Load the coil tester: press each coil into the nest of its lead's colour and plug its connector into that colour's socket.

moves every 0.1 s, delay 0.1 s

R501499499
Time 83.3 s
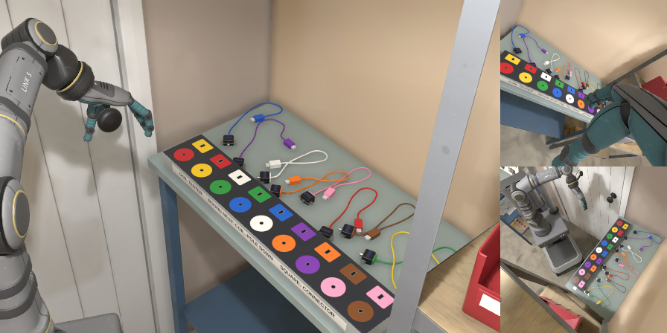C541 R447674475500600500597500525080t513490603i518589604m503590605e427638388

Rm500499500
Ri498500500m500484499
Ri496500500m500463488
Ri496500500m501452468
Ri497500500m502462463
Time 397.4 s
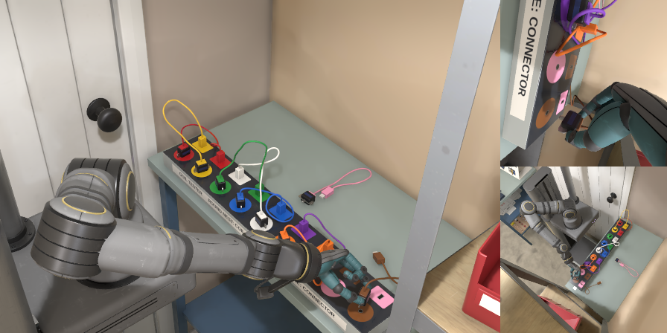C541 R552725432573557462547499588012t513521605i513555605m505537557e450653394

hold
hold
hold
hold
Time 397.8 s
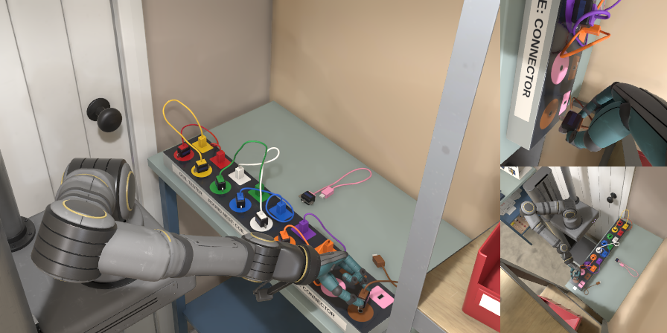C541 R552725431573557462547499588012t512521604i513555605m505537557e450654393

hold
hold
hold
hold
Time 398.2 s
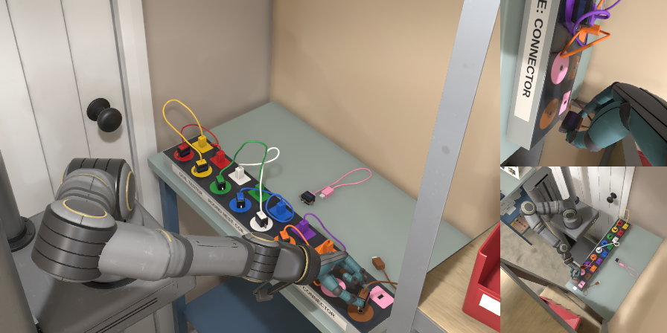C541 R552725431573557462547499588012t512521604i513555605m505537557e450654393

hold
hold
hold
hold
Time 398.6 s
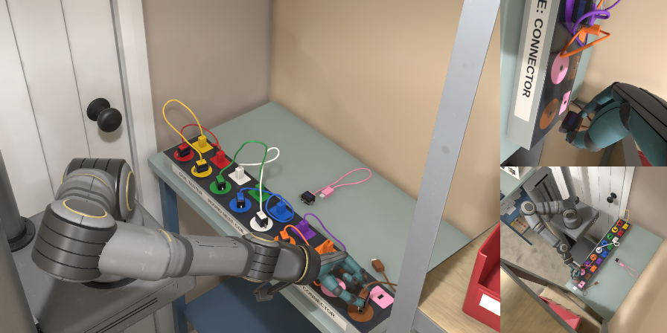C541 R552725431573557462547499588012t512521604i513555605m505537557e450654393

hold
hold
hold
hold
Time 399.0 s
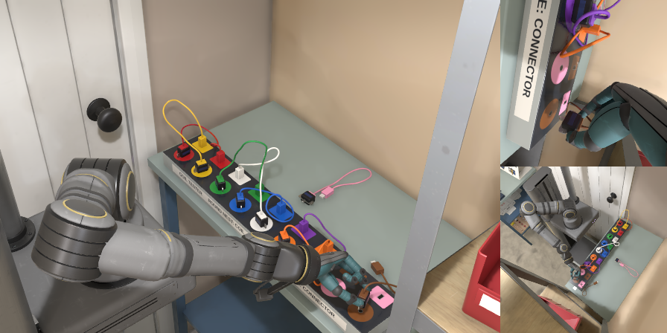C541 R552725431573557462547499588012t512521604i513555605m505537557e450654393

hold
hold
hold
Rt501505499
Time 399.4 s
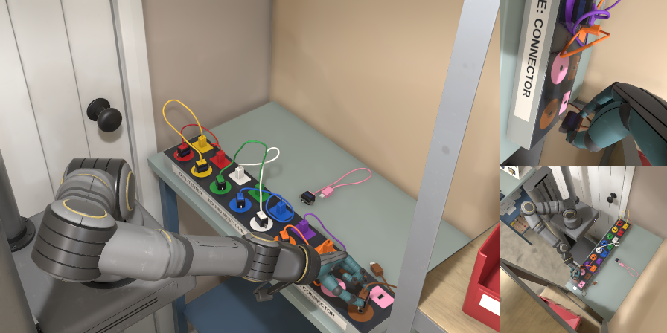C541 R552725431573557462547499588012t512521604i513555605m505537557e450654393

hold
hold
hold
hold
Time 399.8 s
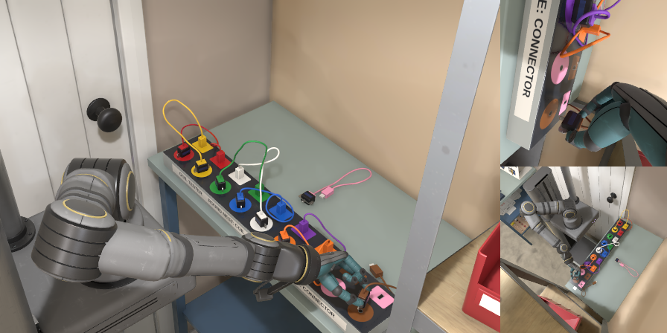C541 R552725431573557462547499588012t513521604i513555605m505537557e450654393

hold
hold
hold
hold
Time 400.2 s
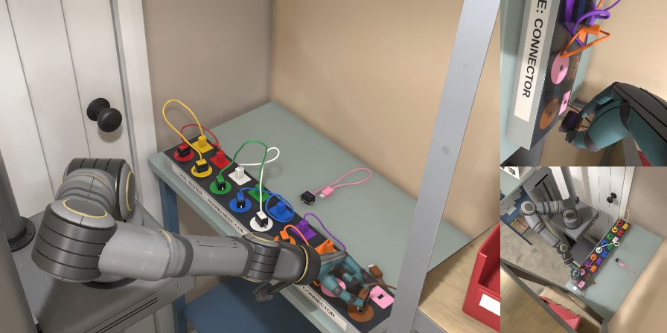C541 R552725431573557462547499588012t513521604i513555605m505537557e450654393

hold
hold
hold
hold
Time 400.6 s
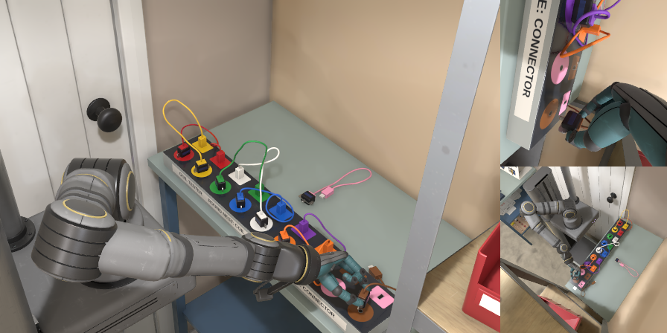C541 R552725431573557462547499588012t513521604i513555605m505537557e450654393

R501504501501500500500
R501507501501500499500
R501509501
R501509500501501499500
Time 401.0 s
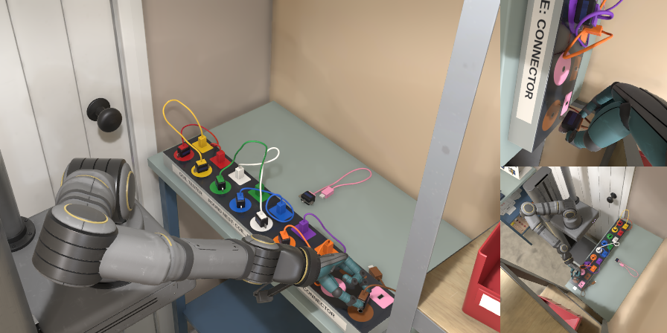C541 R552727432573557462547498588012t513521604i513555605m505537557e450655393

R501508500
R501507500e500510495
R500506501
R500506501501500501500
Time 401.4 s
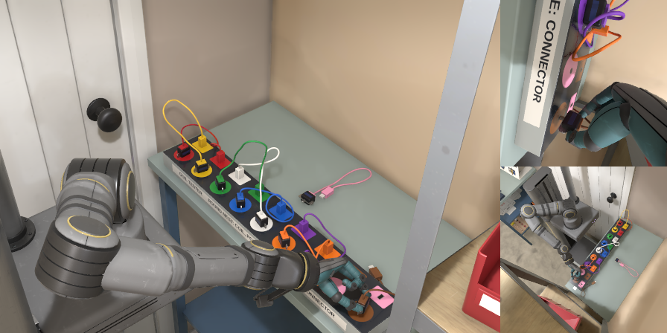C541 R552729431573557462548497588012t513521604i513555605m505537557e451659391

R501504500503500507500
R502502500506500513500
R502499500509500518500
R502499500510500520500
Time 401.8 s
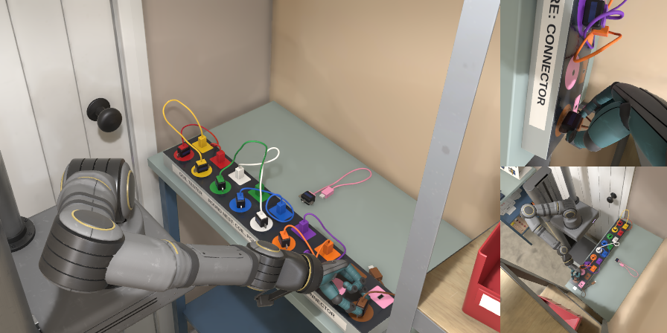C541 R552731431568564465548498588012t513521604i513555605m505537557e452657392

R503498500510500520500
R503498500510500520500
R503498500511500520500t502505499
R503498500511500520500
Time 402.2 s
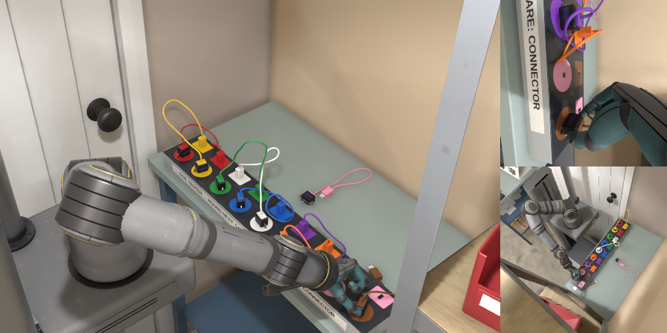C541 R552731431551582473548498587012t512521604i513555605m505537557e457645400

R503498500511500520500
R504498500510500519500t503506499i501495499m500500499
R503498500507500514500t503508498i501494498m500500498
Rt503509498i501493498
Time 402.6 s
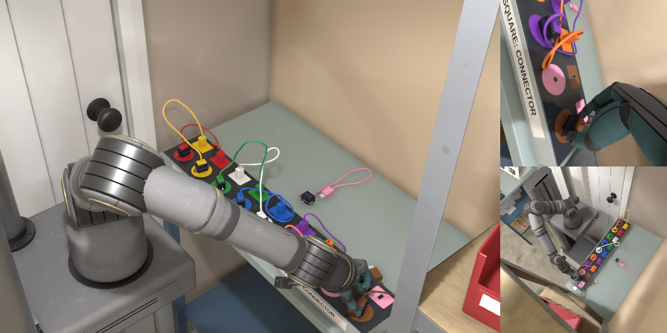C541 R552731431531594484549498587012t512521604i513555605m505537556e464640408

Rt502510498i501492498m500500498
Rt502511497i501491498m500501498
Rt502508498i501494499
Rt501505499i500497499
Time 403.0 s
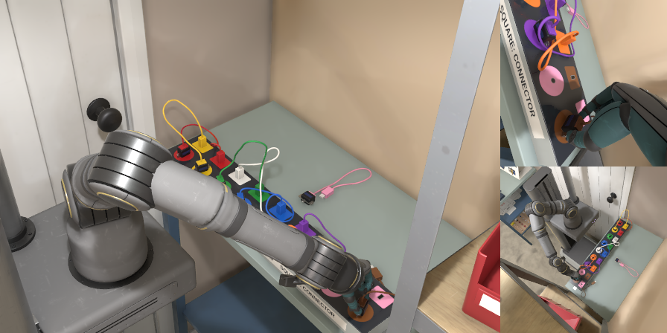C541 R552731431527595486549499587012t513522604i513555605m505537554e466639410

R500501501t501508498i501493498m500500501
R500502501499500499500t502513497i502488497
R501504501t502514496i502487496m500499500
R501505501t503517495i503484495m500500499
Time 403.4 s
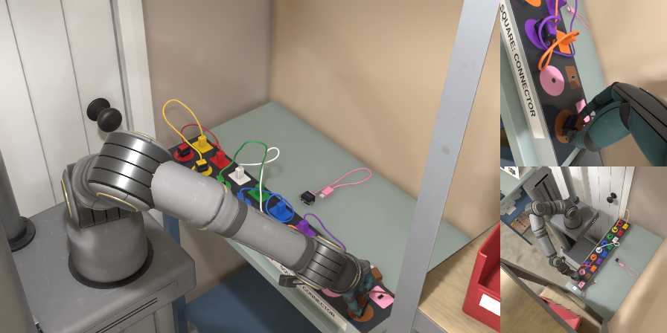C541 R552731431528595486549499587012t512522604i513555605m505537554e466639410

R501506501t503521493i503482493
R500508501t504523492i504479492
Rt504526490i504477490
R500508501t505529489i505474489
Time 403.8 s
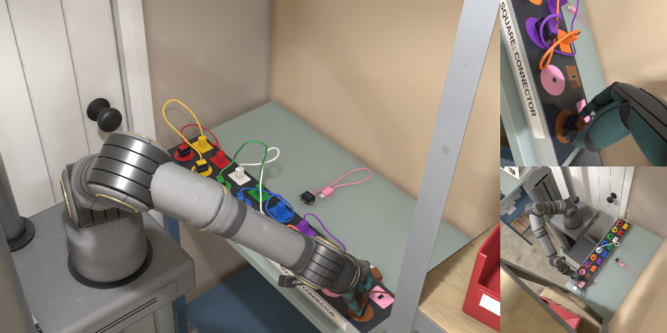C541 R552731431529595485549499587011t512522604i513554605m505537553e466639410

Rt503529488i504472486
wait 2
R501505501t503522492i504479491
R500504501t501508498i501493498
R500502501t500499500i500501500
R500500501i500502500
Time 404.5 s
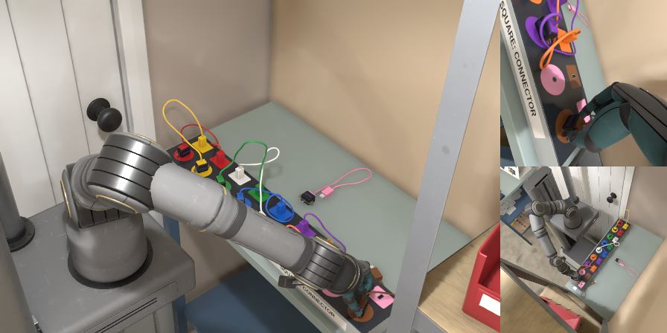C541 R552731431528595485549499587012t512521604i513554605m505537553e466640409

Rt500499500i500502500
R501500500500500500500t500498500i500503500
Rt501496500i500506500m500500501
Rt501496500i500507501m500499505
Ri500506501m500499506
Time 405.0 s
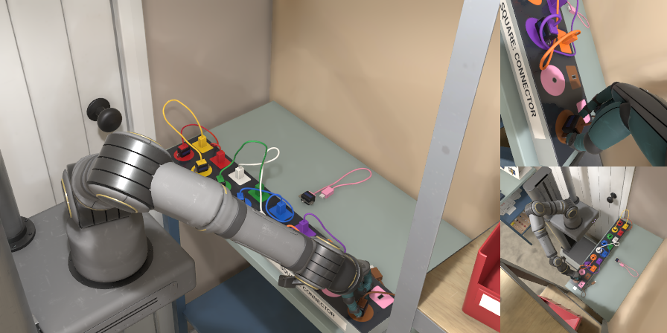C541 R552731431528595485549499587017t511518604i513559605m505537554e466640410

Rt502497501i500502501m500499506
R500500501t501499501m500500505
R500498501t501501501
R498488504t500502500
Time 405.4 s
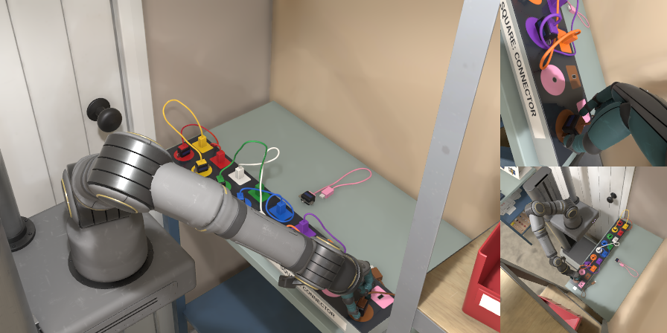C541 R552731431528595485549499587022t513515605i513562606m505536561e466640409

R496476508500501500500
R495462517499504501500
R495455528499508501500
R496459536498514502500
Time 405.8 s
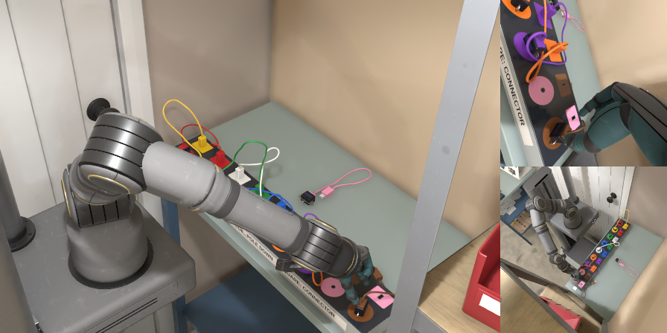C541 R551723434528595484551499586020t513517605i513562606m505536562e463635413

R497468540497518502500
R499479542496521502500
R500485541495522502500
R501489539495522501500
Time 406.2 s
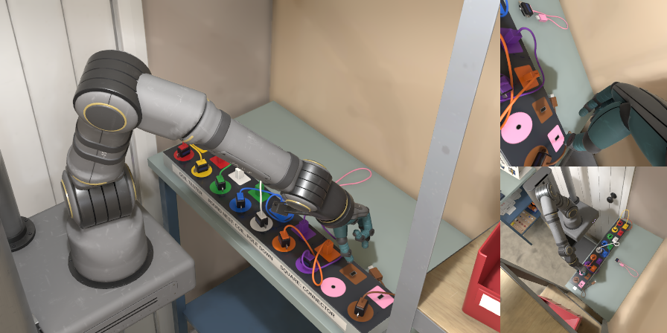C541 R550713447521595476568504574020t513517605i513562606m505536562e459624432

R501490537496521500500
R501492536497520499500
R501493536497519499500
R501495537497520499500
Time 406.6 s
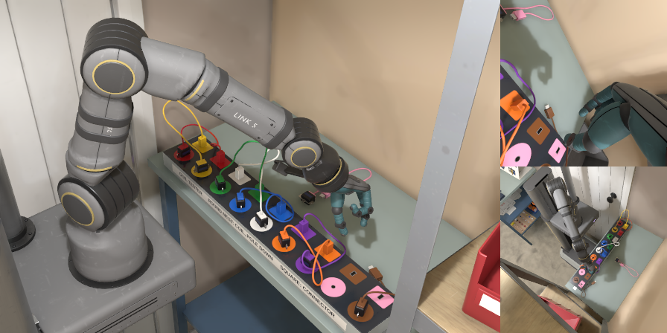C541 R549710459513593467583508555020t513517605i513562606m505536562e458621447

R502496538496521499500
R502497540495523498500
R502498542495524497500
R502500543495524497500
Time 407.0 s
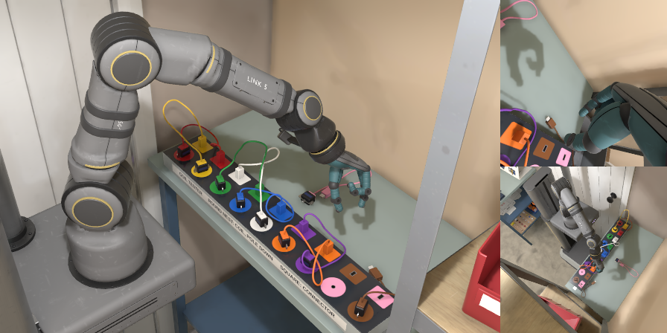C541 R549709471505591460594510534020t513517605i513562606m505536562e460622453

R502502543496524497500
R501504544496523497500e527516529
R500506545497523497500e528519532
R499509547497523496500
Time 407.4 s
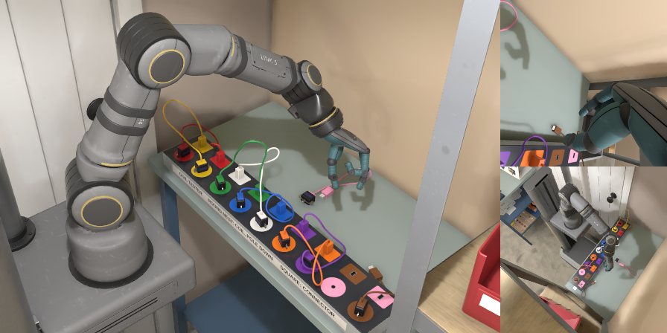C541 R549709485496589455599508507020t513517605i513562606m505536562e469626460

R499513548498523496500
R499518549499522496500
R498522547500522496500
R498525543500522496500
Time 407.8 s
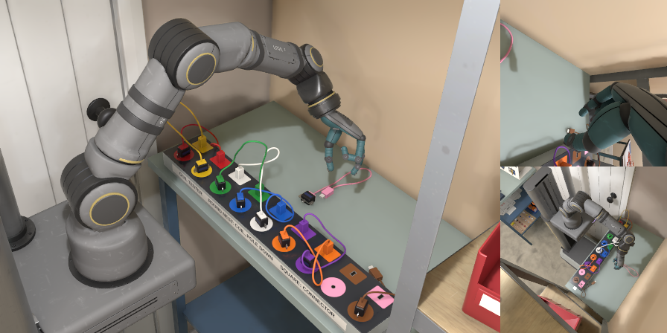C541 R549714501488589456598504480020t513517605i513562606m505536562e478634472

R499526535498522498500
R499526528497522500500
R497526522496523502500
R493528517496523503500
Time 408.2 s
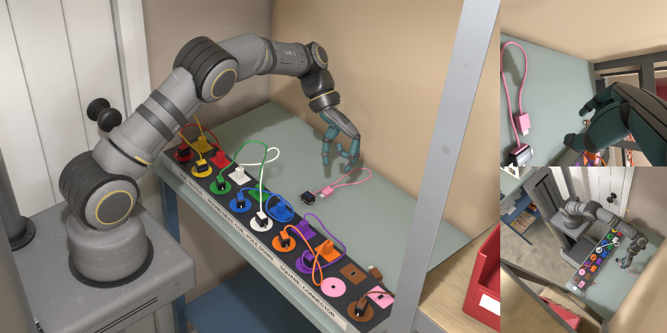C541 R548722513478588458590501456020t513517605i513562606m505536562e485649485

R484531509496522504500
R477531501496520504500
R474524494496517504500
R477515490496513504500
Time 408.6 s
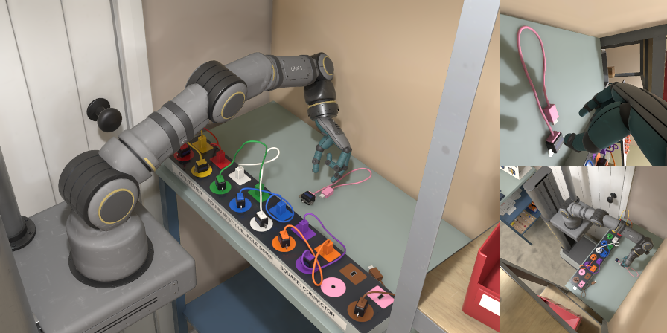C541 R542732516464585461576502435020t513517605i513562606m505536562e489665493

R485507491
hold
hold
R500500499500501500500
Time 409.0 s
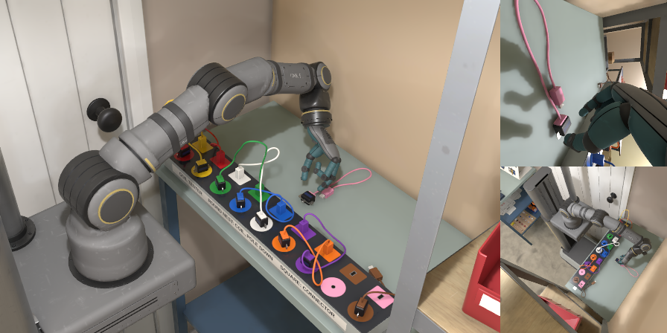C541 R537735514459583462570502428020t513517605i513562606m505536562e489666493

hold
hold
hold
hold
R500503498500499500500
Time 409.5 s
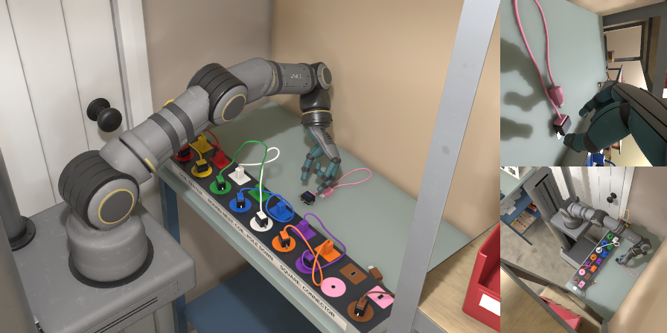C541 R537735514458583462569502428020t513517605i513562606m505536562e489667493

R499508496499498500500
R498513495
R498516495498498500500
R499516496
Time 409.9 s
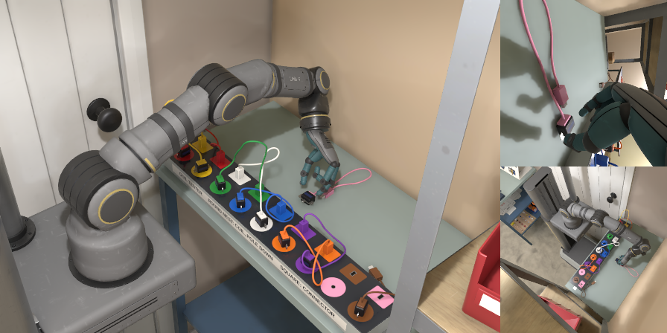C541 R537738513459582461570501429020t513517605i513562606m505536562e489667493

R500513497
R500510498
R500507499
hold
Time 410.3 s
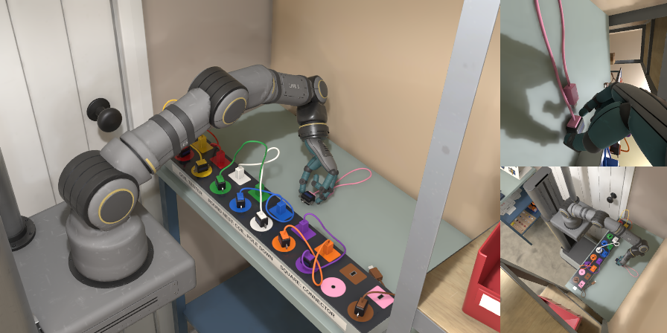C541 R536742512459582459571500430020t513517605i513562606m505536562e489669494

hold
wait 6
Rt500505500i500493500
hold
Rt500505500i500493500
